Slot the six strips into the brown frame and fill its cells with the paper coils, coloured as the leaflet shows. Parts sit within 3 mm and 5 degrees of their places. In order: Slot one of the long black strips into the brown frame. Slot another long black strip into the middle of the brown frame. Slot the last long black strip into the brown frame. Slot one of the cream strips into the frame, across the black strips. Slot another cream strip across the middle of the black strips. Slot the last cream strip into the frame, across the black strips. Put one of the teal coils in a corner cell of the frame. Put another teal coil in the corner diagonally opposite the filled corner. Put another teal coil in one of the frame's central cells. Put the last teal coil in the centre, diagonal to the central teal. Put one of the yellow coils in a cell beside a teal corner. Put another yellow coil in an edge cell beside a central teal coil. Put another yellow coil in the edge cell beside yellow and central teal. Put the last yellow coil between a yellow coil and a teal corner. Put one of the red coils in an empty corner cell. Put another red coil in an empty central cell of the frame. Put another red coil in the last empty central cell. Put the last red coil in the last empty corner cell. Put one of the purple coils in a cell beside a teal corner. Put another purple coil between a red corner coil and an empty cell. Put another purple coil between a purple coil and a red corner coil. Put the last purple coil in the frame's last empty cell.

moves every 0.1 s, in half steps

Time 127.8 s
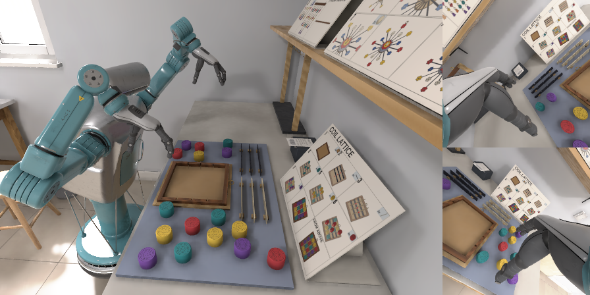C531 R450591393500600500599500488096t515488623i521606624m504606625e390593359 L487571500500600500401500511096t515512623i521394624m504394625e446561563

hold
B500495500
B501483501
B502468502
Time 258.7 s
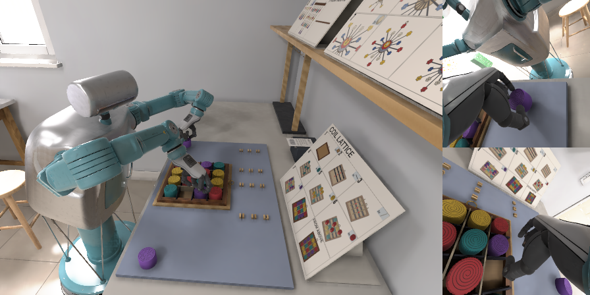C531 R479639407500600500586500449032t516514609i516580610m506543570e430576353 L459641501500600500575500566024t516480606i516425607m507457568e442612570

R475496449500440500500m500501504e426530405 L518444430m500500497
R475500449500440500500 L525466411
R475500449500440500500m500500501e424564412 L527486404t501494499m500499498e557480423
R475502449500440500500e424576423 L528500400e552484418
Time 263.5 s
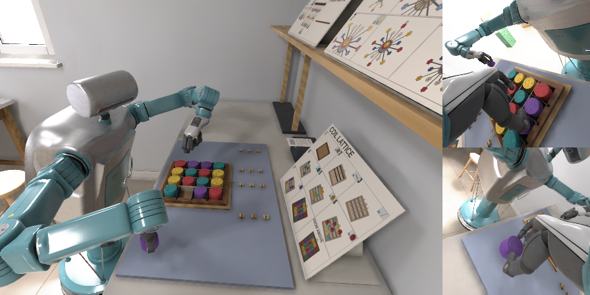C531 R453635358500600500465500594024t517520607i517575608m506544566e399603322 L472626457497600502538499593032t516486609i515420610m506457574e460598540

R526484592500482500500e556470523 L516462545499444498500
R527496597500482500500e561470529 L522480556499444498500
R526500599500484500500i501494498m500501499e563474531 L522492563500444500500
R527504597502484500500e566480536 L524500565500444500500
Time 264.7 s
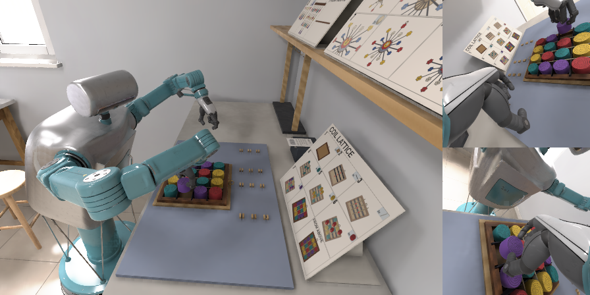C531 R469636414499600499435500576025t517520607i516574608m506544563e437592351 L487620495499600499425500567033t515486609i515420610m506457574e435594572

L518500547502466500500
R500500500 L512500527502482500500
L504500509
hold
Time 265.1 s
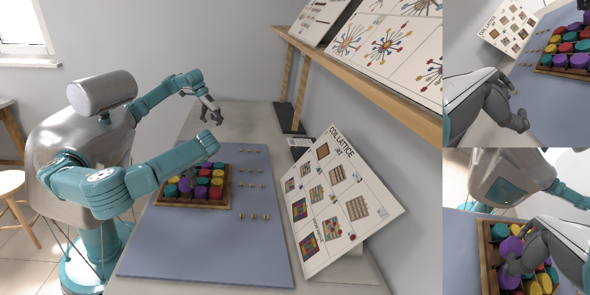C531 R469637415500600500434500575025t517520607i516575608m506544563e437592351 L489620502499600500416500554033t515486609i515420610m506457574e433595574

hold
hold
R500508500
R500516500
R500526500
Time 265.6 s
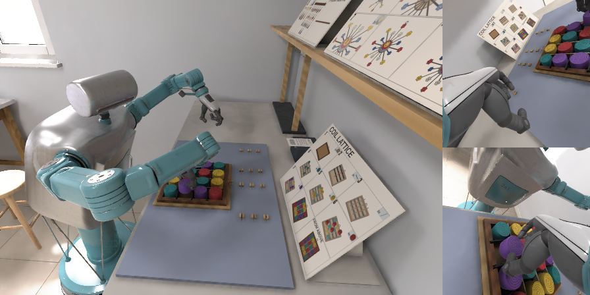C531 R469639415500600500434500575025t517520607i516575608m506544563e437593351 L489620502500600500416500554033t515486609i515420610m506457574e433595574

R500532500
R500534500
R500530500
R502518500
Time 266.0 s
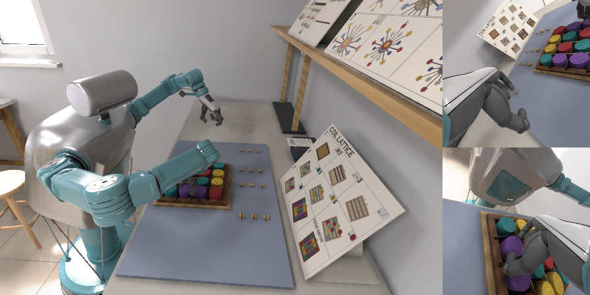C531 R469645415500600500434500576025t517520607i516575608m506544563e438596350 L489620501500600500416500554033t515486609i515420610m506457574e433595574

hold
R500502500
hold
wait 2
R500500500500498500500t500503499i501497499
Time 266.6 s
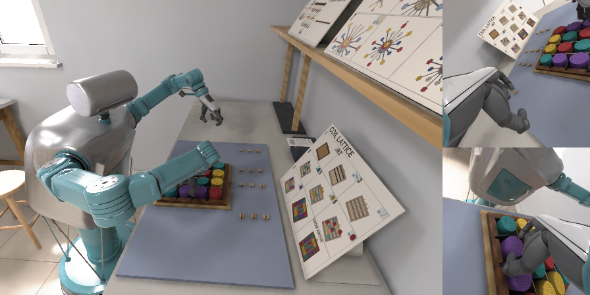C531 R469646415500600500434500576025t517520607i516574608m506544563e438597350 L489620501500600500416500554033t515486609i515420610m506457574e433595574

Rt501500500i500499500
Rt499499500i500501500
Rt498498501i499502500
Rt498497501i500503500
